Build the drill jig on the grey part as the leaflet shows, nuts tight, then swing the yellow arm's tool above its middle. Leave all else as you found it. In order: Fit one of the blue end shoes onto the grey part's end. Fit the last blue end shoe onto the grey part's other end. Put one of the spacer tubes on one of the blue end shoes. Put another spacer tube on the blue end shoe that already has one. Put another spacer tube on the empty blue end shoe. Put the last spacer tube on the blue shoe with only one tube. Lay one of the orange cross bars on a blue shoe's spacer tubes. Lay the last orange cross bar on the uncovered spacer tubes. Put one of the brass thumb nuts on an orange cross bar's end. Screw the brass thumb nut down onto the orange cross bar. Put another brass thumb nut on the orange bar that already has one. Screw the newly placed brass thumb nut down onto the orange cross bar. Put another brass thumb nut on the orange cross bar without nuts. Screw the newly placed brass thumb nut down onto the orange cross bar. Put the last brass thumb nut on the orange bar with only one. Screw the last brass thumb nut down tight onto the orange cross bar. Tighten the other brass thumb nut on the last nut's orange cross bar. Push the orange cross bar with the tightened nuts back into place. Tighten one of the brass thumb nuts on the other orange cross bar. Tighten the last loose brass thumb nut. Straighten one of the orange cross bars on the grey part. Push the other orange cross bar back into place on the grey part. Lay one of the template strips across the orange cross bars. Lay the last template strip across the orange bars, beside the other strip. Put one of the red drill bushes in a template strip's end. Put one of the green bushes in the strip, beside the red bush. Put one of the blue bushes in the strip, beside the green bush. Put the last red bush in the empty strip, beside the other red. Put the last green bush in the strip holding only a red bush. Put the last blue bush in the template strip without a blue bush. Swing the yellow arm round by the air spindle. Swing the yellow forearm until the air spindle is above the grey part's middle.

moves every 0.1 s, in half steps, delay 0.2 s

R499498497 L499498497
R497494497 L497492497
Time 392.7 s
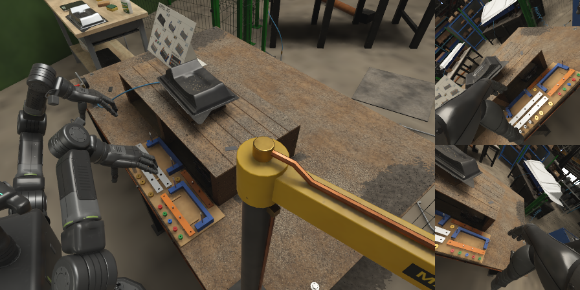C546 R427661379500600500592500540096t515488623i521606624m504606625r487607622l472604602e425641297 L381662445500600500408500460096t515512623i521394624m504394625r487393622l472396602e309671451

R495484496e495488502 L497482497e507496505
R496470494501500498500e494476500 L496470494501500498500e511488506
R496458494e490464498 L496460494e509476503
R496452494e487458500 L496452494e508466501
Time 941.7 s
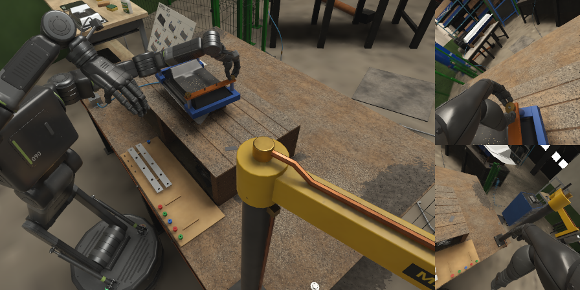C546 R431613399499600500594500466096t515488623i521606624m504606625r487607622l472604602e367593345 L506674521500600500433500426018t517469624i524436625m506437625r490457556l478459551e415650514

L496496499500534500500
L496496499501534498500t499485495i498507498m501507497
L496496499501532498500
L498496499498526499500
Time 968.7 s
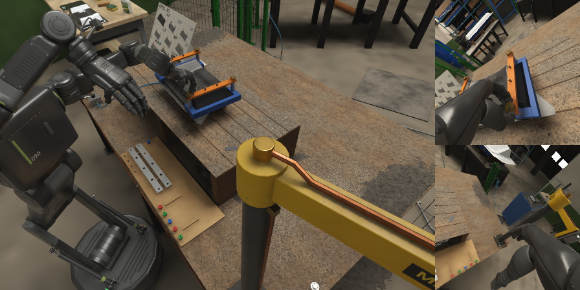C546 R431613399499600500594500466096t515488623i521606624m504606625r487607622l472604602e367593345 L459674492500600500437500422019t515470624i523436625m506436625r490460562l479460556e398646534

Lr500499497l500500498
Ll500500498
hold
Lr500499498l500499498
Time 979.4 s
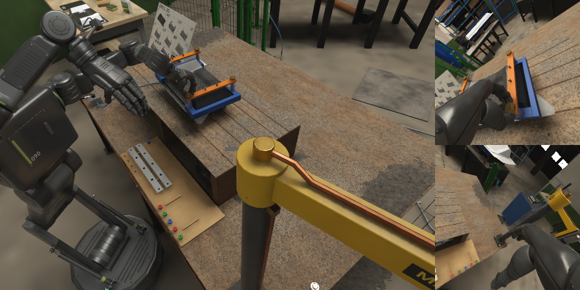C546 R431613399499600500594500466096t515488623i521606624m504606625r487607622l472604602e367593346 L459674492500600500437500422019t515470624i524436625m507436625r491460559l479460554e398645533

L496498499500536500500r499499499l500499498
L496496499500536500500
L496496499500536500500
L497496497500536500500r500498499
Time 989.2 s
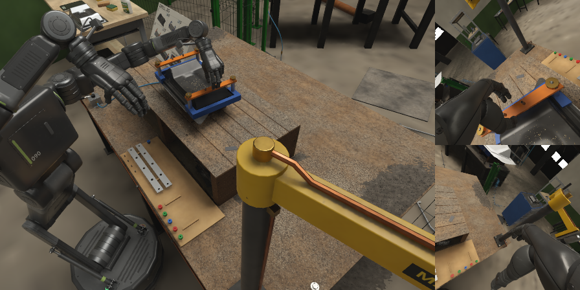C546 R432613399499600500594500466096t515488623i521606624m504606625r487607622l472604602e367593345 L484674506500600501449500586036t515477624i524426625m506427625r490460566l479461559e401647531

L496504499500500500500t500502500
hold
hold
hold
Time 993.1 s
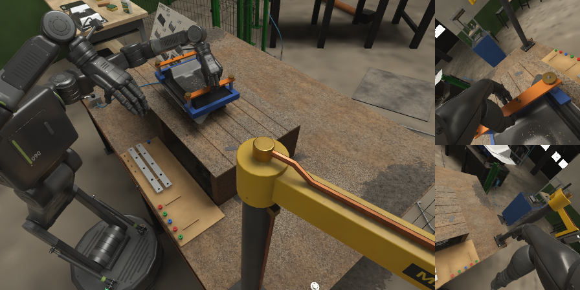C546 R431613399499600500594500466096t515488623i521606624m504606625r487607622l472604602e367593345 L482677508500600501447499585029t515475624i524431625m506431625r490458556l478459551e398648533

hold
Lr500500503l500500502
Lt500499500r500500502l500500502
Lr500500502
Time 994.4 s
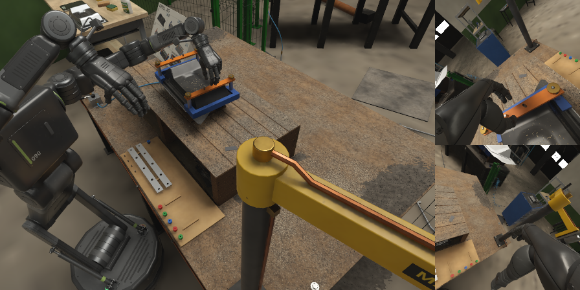C546 R432613399499600500594500466096t515488623i521606624m504606625r487607622l472604602e367593345 L481667507500600501438499579035t515478624i524428625m506428625r490460566l478461559e398646534

L480498486500460500500
L480496484500460500500
L480494484500460500500
L478492483500460500500
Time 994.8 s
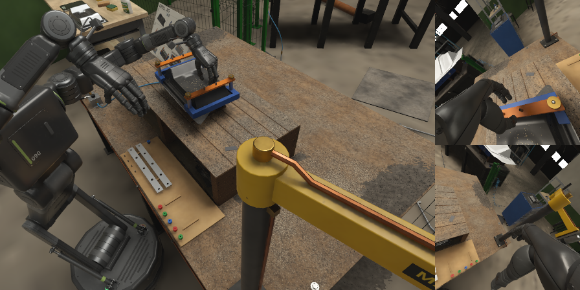C546 R431613399499600500594500466096t515488623i521606624m504606625r487607622l472604602e367593345 L478666504500600501419499559035t515478624i524428625m506428625r490460566l478461559e391646539

L478492483500460500500
L478490485500460500500
L475488486500460500500
L476490489501460498500
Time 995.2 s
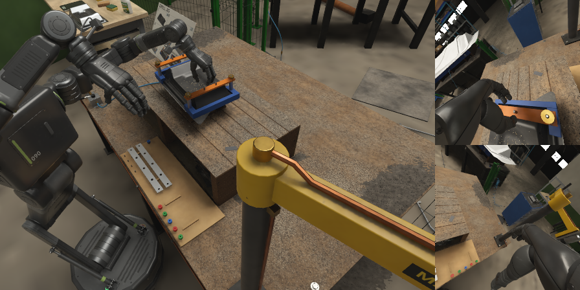C546 R431613399499600500594500466096t515488623i521606624m504606625r487607622l472604602e367593345 L474665501499600501406499533035t515478624i524428625m506428625r490460566l478461559e387645541

L477494487500460500500
L480496486500460500500
L481496487500460500500
L481496487500460500500
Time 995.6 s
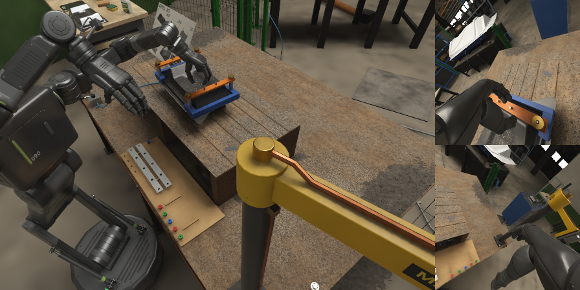C546 R431613399499600500594500466096t515488623i521606624m504606625r487607622l472604602e367593345 L470664499500600501400500505035t515478624i524428625m506428625r490460566l478461559e386645542

L480496486500460500500
L480498486500460500500e514494492
Re501494503 L480498486500460500500e516494491
Re500496504 L481500487500460500500e519494488
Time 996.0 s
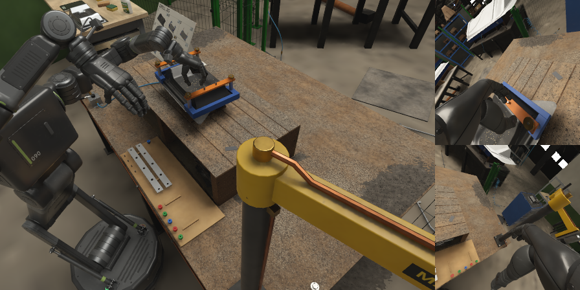C546 R431613399499600500594500466096t515488623i521606624m504606625r487607622l472604602e367593345 L466664497500600500403500477035t515478624i524428625m506428625r490460566l478461559e388645541

L481502487500460500500
L481500487502458501500
L480502486502460501500
L480506486500460500500
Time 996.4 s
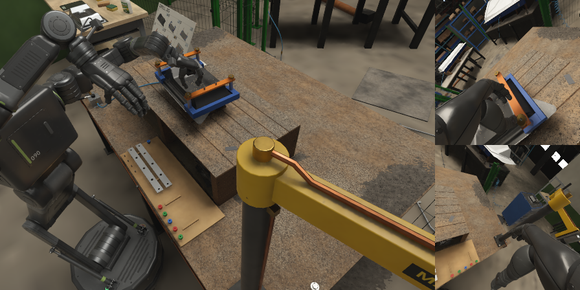C546 R431613399499600500594500466096t515488623i521606624m504606625r487607622l472604602e367592345 L463664495500600500413500450035t515478624i524428625m506428625r490460566l478461559e392645538

L481510487500462500500
L485516490500468500500
Re500500506 L488520493502478501500e509496493
L491512497502488501500
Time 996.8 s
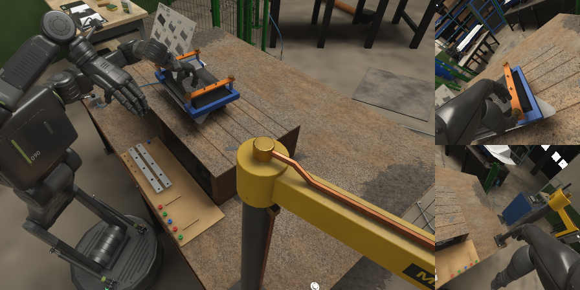C546 R431613399499600500594500466096t515488623i521606624m504606625r487607622l472604602e367592345 L460667492500600500429500429035t515478624i524428625m506428625r490460566l478461559e397645534

L494502498
hold
hold
hold
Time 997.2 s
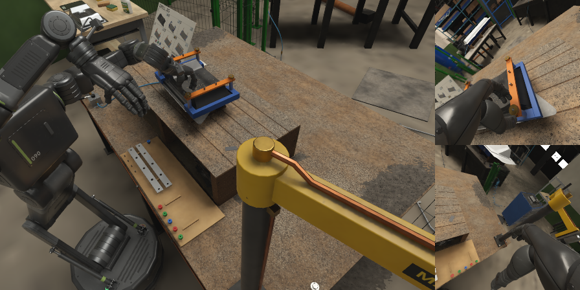C546 R431613399499600500594500466096t515488623i521606624m504606625r487607622l472604602e367592345 L459669492500600501433501426035t515478624i524428625m506428625r490460566l478461559e398645534

hold
L496508499497494501500
L496518499497490501500
L496522499
L498516499
L498508499
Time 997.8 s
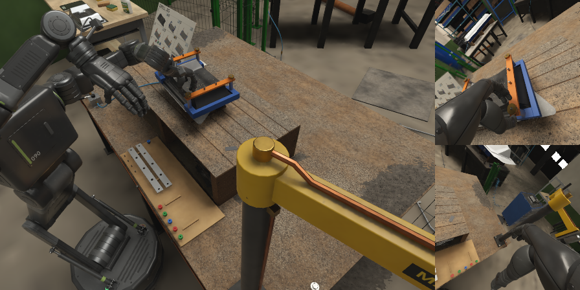C546 R431613399499600500594500466096t515488623i521606624m504606625r487607622l472604602e367593345 L459672492499600500436499423035t515478624i524428625m506428625r490460566l478461559e398646533

hold
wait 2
Lt500495500i500505500m500506500
Lt500489500i500510500m500511500
Lt500497500i500501500m500501500
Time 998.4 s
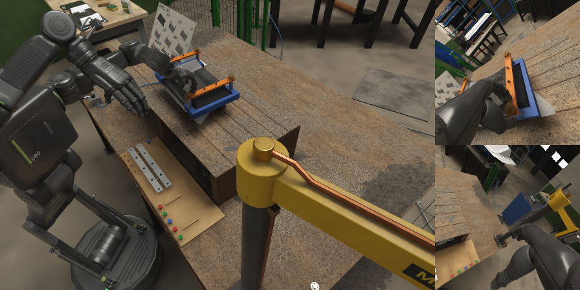C546 R431613399499600500594500466096t515488623i521606624m504606625r487607622l472604602e367593345 L459674492499600500436499423035t515478624i524429625m506428625r490460566l478461559e398646534

Lt501491498i499503499m500503498r500500498l501500499
Lt501485495i499505498m500506497r500500497l501500497
Lt502481494i499509498m500509497r500500497
Lt501487496i500505499m500506498r500500497l501500498
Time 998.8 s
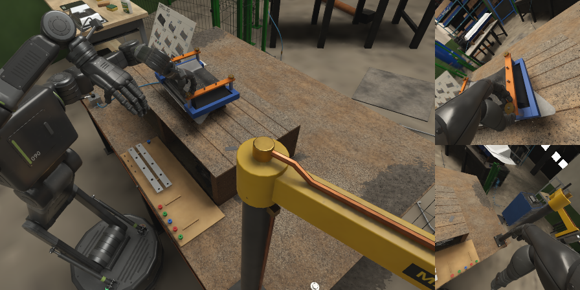C546 R431613399499600500594500466096t515488623i521606624m504606625r487607622l472604602e367593345 L459674492499600500436499423021t515471624i523435625m506434624r490460565l479461559e398646534

Lt501487496i500506499m500507498r500500497l500500498
Li499505499r500500497l500500498
Lt500486496r500500497l500500498
Lr500500497l500499498
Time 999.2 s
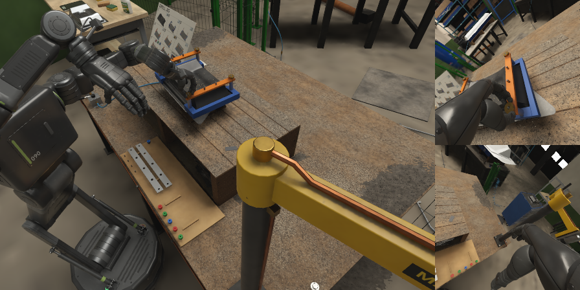C546 R431613399499600500594500466096t515488623i521606624m504606625r487607622l472604602e367593345 L459674492499600500436499423019t516469624i524437625m506435625r490460561l479460555e398646534

hold
Lr500499498l500499498
L496496499500502500500
L496496499500514500500
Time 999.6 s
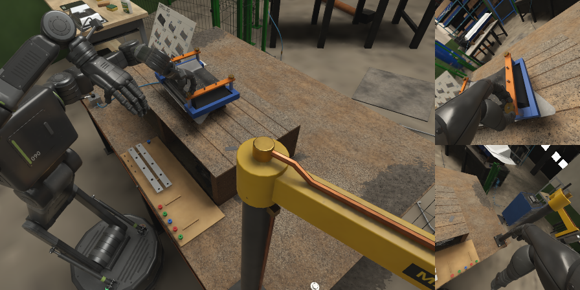C546 R431613399499600500594500466096t515488623i521606624m504606625r487607622l472604602e367593345 L459674492499600500436499423019t516470624i523436625m506435625r490460558l479459552e398646534

L498498499500528500500r499499499l500499499
L498498499500534500500
L496496499498534499500t499483495i500507498m500508497r499499499
L497496497498528499500m500507497r500498499
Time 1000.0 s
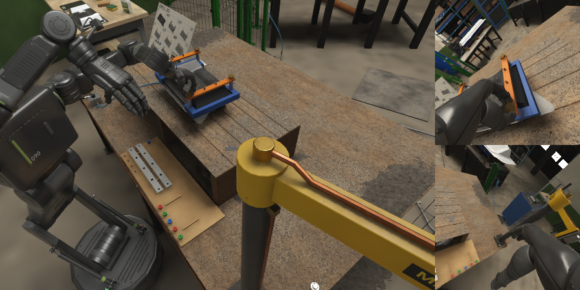C546 R431613399499600500594500466096t515488623i521606624m504606625r487607622l472604602e367593345 L459674492499600500425499433019t518470624i523436625m506436625r490458556l478458551e394646536

L499498497501520498500t497483494
L499498497500500500500t495484494
hold
hold
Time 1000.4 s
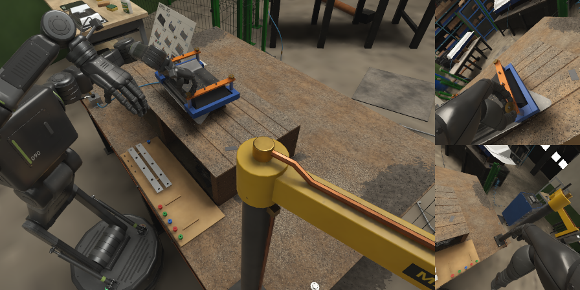C546 R431613399500600500594500466096t515488623i521606624m504606625r487607622l472604602e367593345 L458674492500600500418500443019t519469624i524435625m506436625r490457556l478458551e391646538

hold
L496496499500500500500
Lt495483494i498509497m500508497
Lt497472488i497515495m500513494r500500501
Lt498466484i497518493m499517492
Lt498464483i497519493m499518492
Lr500500499
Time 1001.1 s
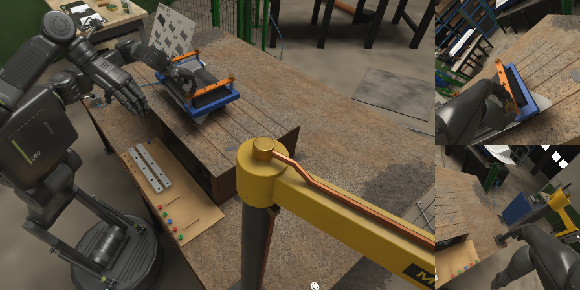C546 R432613399499600500594500466096t515488623i521606624m504606625r487607622l472604602e366593345 L459674492499600499419499441018t518469623i524436625m506436624r490457556l478458551e392646538

Lt498467484m501519491
Lt497469485i498516494
Lt497470486i498515494
L498496499500504500500t496472487i498513495m502518492
L499496497501512498500t495473488i497512496m502517492
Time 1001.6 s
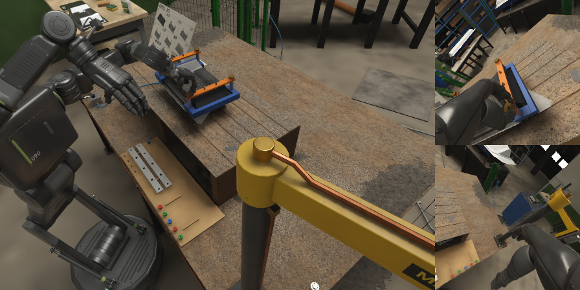C546 R431613399499600500594500466096t515488623i521606624m504606625r487607622l472604602e367593345 L458674492499600500419499441014t518467623i524439624m504436625r490457556l478458551e392646538

L499496497501518498500t495474489i498511496m502516493
L499496497501524498500t494474489m501515493
L499498497501524498500t494475490i498511496m501515494
L499498497500518500500t493475490i497510497
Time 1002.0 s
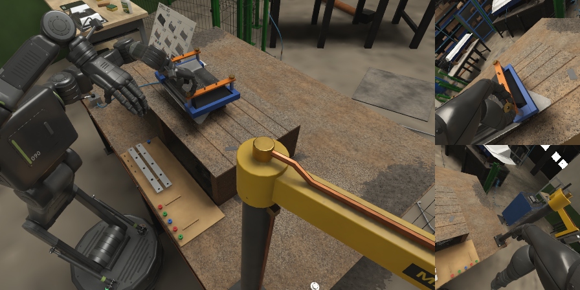C546 R431613399499600500594500466096t515488623i521606624m504606625r487607622l472604602e367593345 L459674492500600500414500450015t518467624i524439624m506435625r490457556l478458551e390646539

L499498497500496500500m500515493
Lm500515493
Lm500516493
hold
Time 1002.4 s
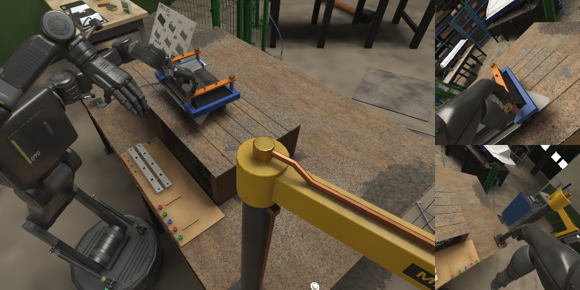C546 R431613399499600500594500466096t515488623i521606624m504606625r487607622l472604602e366593345 L459674492500600500413500451016t516468624i523439625m505435625r490457556l478458551e389646540

hold
L498498499500492500500t496483494i499506498m500511496
L498498499500484500500t499496499i500502499m500503499
L498498499500480500500t500501500i500499500m500499500
L498498499500480500500t500501500i500499500m500499500
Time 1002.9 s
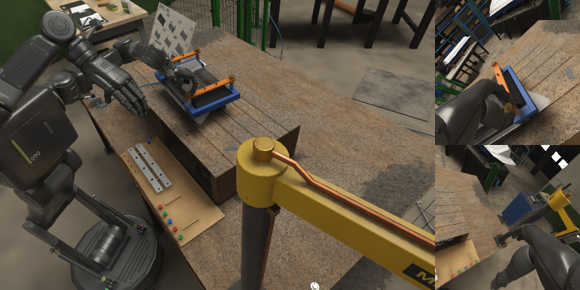C546 R431613399499600500594500466096t515488623i521606624m504606625r487607622l472604602e367593345 L459674492500600500416500446017t516469624i524439625m505434625r490457556l478458551e391646539

Lt500501500i499498500m500498500
Lt500502500i499497500m500498500
L496492499t500508500i500492500m500493500r500501502l500501501
L494488498t499509500i500491500m501495500r500503503l501503503
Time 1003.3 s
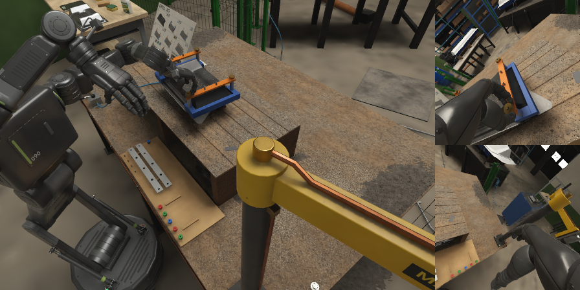C546 R432613399499600500594500466096t515488623i521606624m504606625r487607622l472604602e367593345 L459674492500600500421500439022t516471624i523436625m505432625r490457556l478458551e393646537

L497486497t499506500i500494501m501498500r500501505l500501504
L497488497t500502500r500501504l500501503
L498490499500498500500l500499504
L498494499r500500502l501501504
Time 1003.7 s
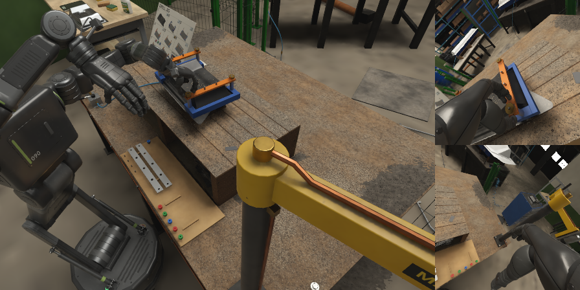C546 R431613399499600500594500466096t515488623i521606624m504606625r487607622l472604602e367593345 L459672492500600500421500439036t515479624i523428626m506428625r490459561l478460555e393646537

Lt500499500r500500502l501501504
Li501500500r500500502
Lr500500502
L496500499r500500502
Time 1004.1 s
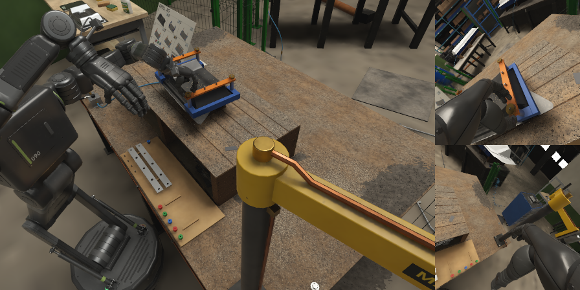C546 R431613399499600500594500466096t515488623i521606624m504606625r487607622l472604602e367593345 L459671493500600500421500438036t515478624i524428626m506428625r490459564l479461559e393646537

L495504502
L496506505r500500501
L497508503
L497508501
hold
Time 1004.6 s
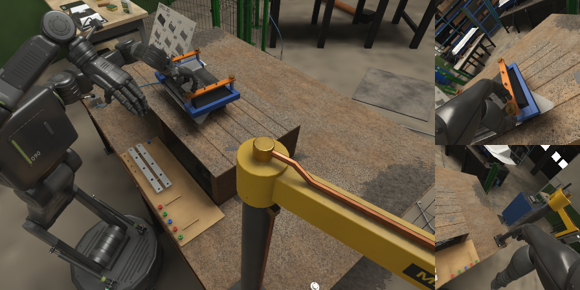C546 R431613399499600500594500466096t515488623i521606624m504606625r487607622l472604602e367593345 L459673493500600500421500438035t516478624i524428626m506428625r490459565l479461560e392646538

hold
L497496497
hold
Lt499498500i500504500m500503500
Lt499492500i500510500m500509500
Lt500494500i500506500m500506500
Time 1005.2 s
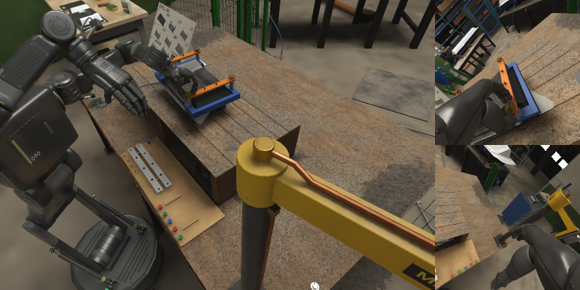C546 R431613399499600500594500466096t515488623i521606624m504606625r487607622l472604602e367593345 L458674493500600500421500438035t515478624i524428626m506428625r490459565l479461560e392646538

Lt501489498i499506498m500505498r500500499l500500499
Lt502476492i498512496m500511495r500500497l500500498
Lt504464484i497518493m499517492l501500497
Lt505463483i497519493m499517493r500500497
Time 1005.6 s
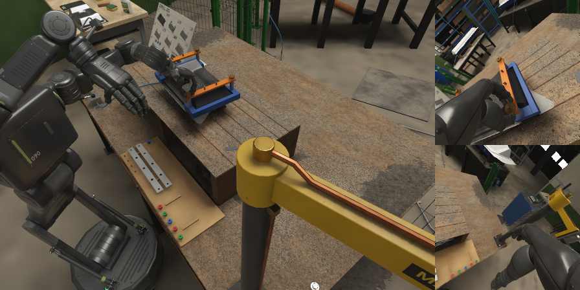C546 R431613399499600500594500466096t515488623i521606624m504606625r487607622l472604602e367593345 L458674493500600500421500438021t515471624i524436625m506435624r490459565l479461559e392646538

Li497519493r500500497l501499497
Lt506467486i498517494m500515494
Lt506465484i497518493m499516493r500500497l500500498
Lt506468486i497516494m499514494l500500498
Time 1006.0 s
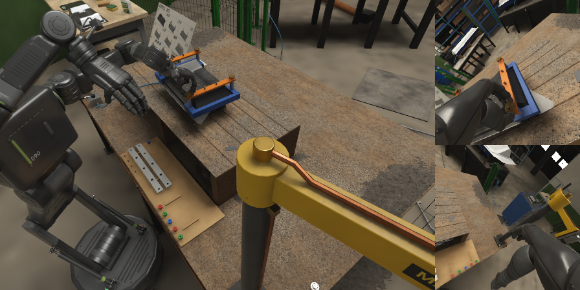C546 R431613399499600500594500466096t515488623i521606624m504606625r487607622l472604602e367593345 L458674493500600500421500438017t513469624i524437625m506437624r490459561l479461555e392646538

Lt505476491i498512496m499510496r499499497l500500498
L498496499500504500500l500499498
L498496499500514500500t505473490i498513496
L498496499501520498500t505473489m500511495r500499499l500499499
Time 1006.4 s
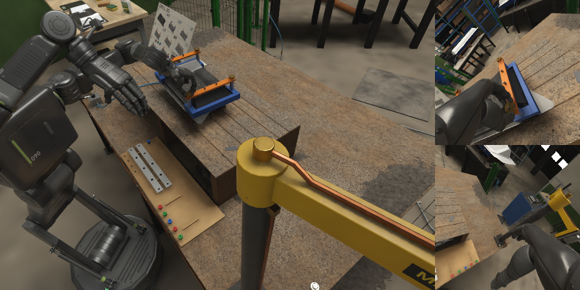C546 R431613399499600500594500466096t515488623i521606624m504606625r487607622l472604602e367593345 L458674493500600500421500439018t514470624i524437625m505437625r490459557l479460552e392646538

L498496499501522498500l500499499
L499496497500524500500t503474490i498514495r500499499
L499496497500524500500
L499498497500524500500t501477491i498513495m500508496r500499499l500499499
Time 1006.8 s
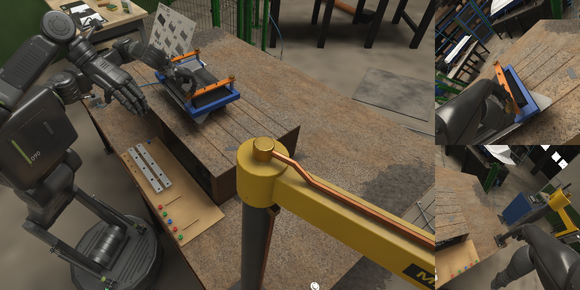C546 R431613399499600500594500466096t515488623i521606624m504606625r487607622l472604602e367593345 L458674493500600500412500452018t517470624i523436625m505438624r490458556l478459551e388646540

L496496499500522500500t500475490i498515495m500508496
L497496497500522500500t499473489m500509496
L497496497500524500500t498470488i498518494m500510496
L497496497500522500500i498519493
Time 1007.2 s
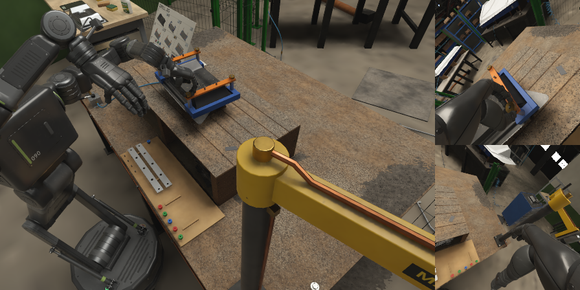C546 R431613399499600500594500466096t515488623i521606624m504606625r487607622l472604602e367593345 L458674493500600500406500466017t519469624i523435625m505439624r490457555l478458550e385645542

L499496497500516500500
L499496497500510500500t497473488i498519493
L499496497500508500500t496474489i497518494m501509496
L499496497498508499500t495476490i497517494m501508496
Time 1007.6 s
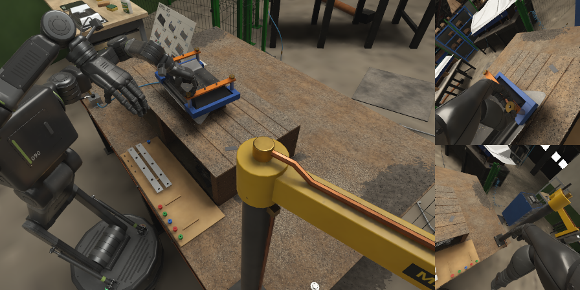C546 R431613399499600500594500466096t515488623i521606624m504606625r487607622l472604602e366593345 L458674493500600501403500477016t519468624i525435625m504439624r490457555l478458550e382645544

L499496497498508499500i497516494
L499496497500512500500t494477491m501507497
L499498497500518500500t494478491
L497498497500518500500t493478491i497516495
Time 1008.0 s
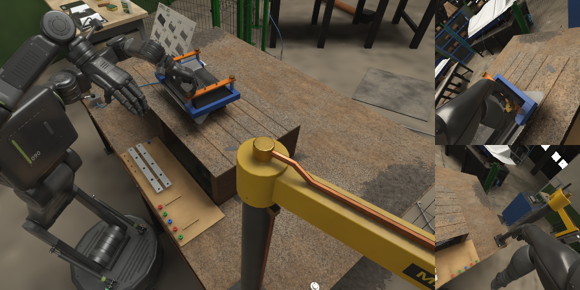C546 R431613399499600500594500466096t515488623i521606624m504606625r487607622l472604602e367593345 L458674493500600500402500483016t519468624i525435625m505439624r490457555l478458550e381645544

L497496497500516500500
L497496497500512500500
L499496497500510500500
L499498497500508500500t492478491i497518494
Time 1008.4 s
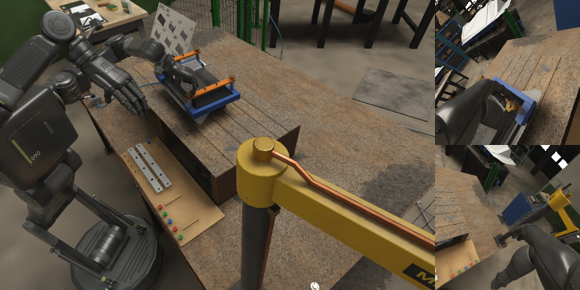C546 R431613399499600500594500466096t515488623i521606624m504606625r487607622l472604602e367593345 L458674493500600500400500493016t519468623i525434626m505440624r490457555l478458550e379645545

L497498497500498500500
hold
hold
hold
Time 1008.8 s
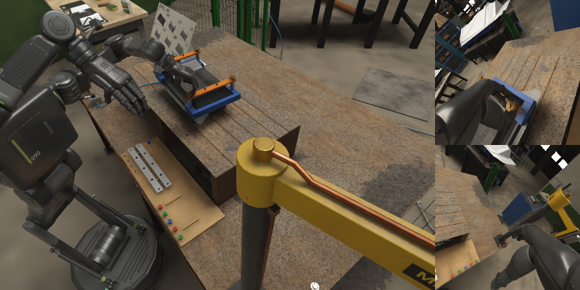C546 R431613399499600500594500466096t515488623i521606624m504606625r487607622l472604602e366593345 L458674493500600501400500492016t518468623i526435626m505439624r490457555l478458550e379645545

Lt492478491i496517494
L499496497500500500500t495485495i497512496m501505498
L501496498500490500500t498495499i499504499m500502499
L501496498498480499500t500501500i501500500m500499500
L501496498498476499500i501499500m500498500
L499498497500476500500t500501499i500498500m500498500
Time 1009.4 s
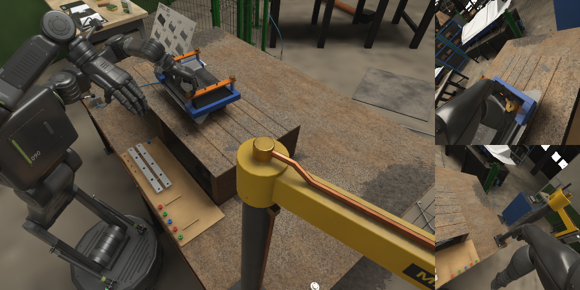C546 R431613399499600500594500466096t515488623i521606624m504606625r487607622l472604602e366593345 L458674493500600501401500487018t517469624i525434626m505439624r490457555l478458550e381645545

L499498497t500501500i500497500m500497500
L499496497t500505500i499494500m500494500r500501502l500501501
L498492499500510500500t499508501i499495500m501493501r500502504l500501503
L498484499500518500500t498506501i498497500m501494501r500502507l501502506
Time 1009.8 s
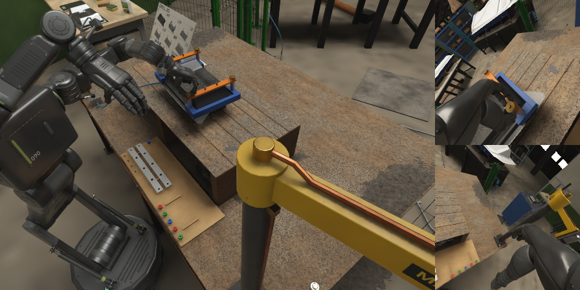C546 R431613399499600500594500466096t515488623i521606624m504606625r487607622l472604602e366593345 L459674493500600500403500475023t517472624i526431626m505436624r490457555l478458550e383645543

L498468499500516500500t498503500l501501504
L496456500500506500500i499501500
L493456512500494500500r500500502l500500502
L491464531500484500500r500500502
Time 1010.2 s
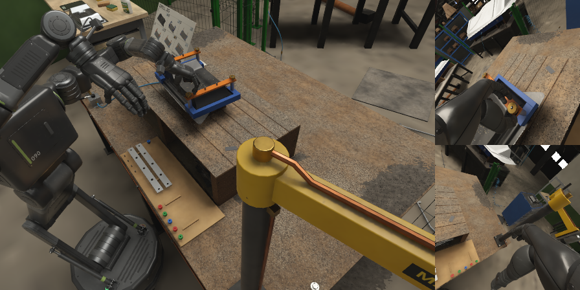C546 R431613399499600500594500466096t515488623i521606624m504606625r487607622l472604602e367593345 L459670493500600500401500484035t515478624i524427626m506429625r490459562l478460556e382645544

L488482555500474500500r500500502
L484494571500466500500r500500502l500500501
L481506580500462500500
L479514580500462500500l501500501
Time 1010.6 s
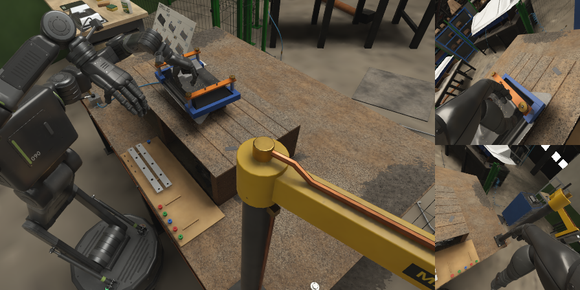C546 R431613399499600500594500466096t515488623i521606624m504606625r487607622l472604602e367593345 L457664501500600500404500471035t515478624i524428626m506429625r490459565l478460558e379644545

L476520581502462501500
L477518579502462501500l500501501
L487504563500462500500l500501501
L494488545500462500500
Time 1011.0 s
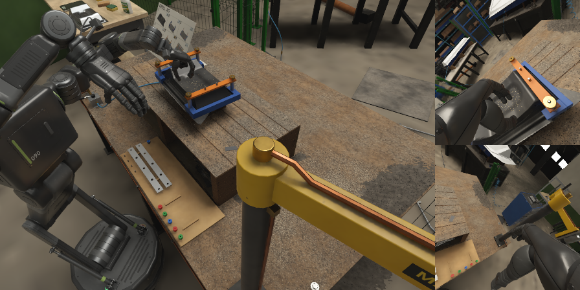C546 R431613399500600500594500466096t515488623i521606624m504606625r487607622l472604602e366593345 L453668518500600500416500446035t515478624i524428626m506429625r490459566l479460559e369643549

L492476533502462501500
L481470534502464501500
L466468539500464500500
L455468547500462500500
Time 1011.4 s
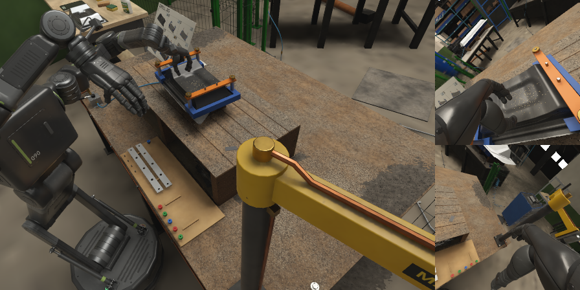C546 R431613399500600500594500466096t515488623i521606624m504606625r487607622l472604602e366593345 L451666528500600500433500426035t515478624i524428626m506429625r490460566l479461559e370643549

L444470554502462501500
L436474557502462501500
L433478560500462500500
L430484561500464500500e439476509
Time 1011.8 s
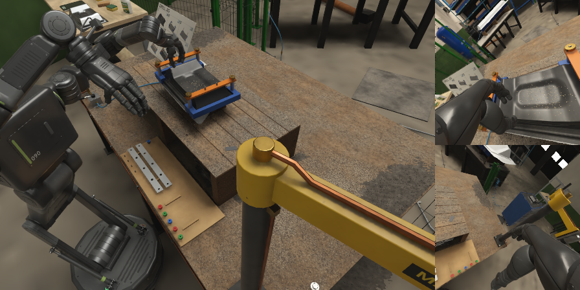C546 R431613399499600500594500466096t515488623i521606624m504606625r487607622l472604602e366593345 L442660538500600500454500411035t515478624i524428626m506429625r490460566l479461559e365642550

L428490563500464500500e425456506
L426500562501464503500e412438501
L428522561502464501500e413434493
L437540553500470500500e418434486
